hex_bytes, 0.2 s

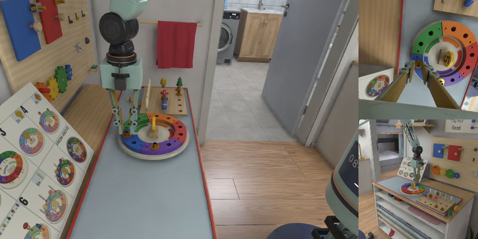R -161 473 702, 0 100 0, 100 0 5, 26. Base. Camera 557, 3 52 85, 100 -6 0

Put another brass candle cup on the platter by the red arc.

8D27FE781806803872D65800800800
